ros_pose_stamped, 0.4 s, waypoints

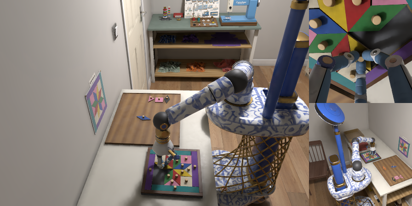R 447 410 836, 1 0 -100, 97 22 1, 7, tips 0 -11 146, 11 5 146, -9 6 146. Base. Camera 377 1150 1717, 10 -80 -59, -99 -9 -5
pose: {position: {x: 0.4467, y: 0.4095, z: 0.8359}, orientation: {x: 0.624, y: 0.782, z: 0.003, w: 0.001}}
gripper: {position: 0.0069}
thumb: {thumb_x: 0.0000, thumb_y: -0.0111, thumb_z: 0.1460}
index: {index_x: 0.0112, index_y: 0.0055, index_z: 0.1460}
middle: {middle_x: -0.0088, middle_y: 0.0062, middle_z: 0.1463}
base: {forward: 0.0000, left: 0.0000, turn_left: 0.000}

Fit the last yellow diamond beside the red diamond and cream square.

pose: {position: {x: 0.4458, y: 0.4079, z: 0.8343}, orientation: {x: 0.624, y: 0.782, z: 0.003, w: 0.001}}
gripper: {position: 0.0000}
thumb: {thumb_x: 0.0000, thumb_y: -0.0032, thumb_z: 0.1426}
index: {index_x: 0.0004, index_y: 0.0001, index_z: 0.1400}
middle: {middle_x: 0.0014, middle_y: 0.0004, middle_z: 0.1403}
base: {forward: 0.0000, left: 0.0002, turn_left: 0.000}
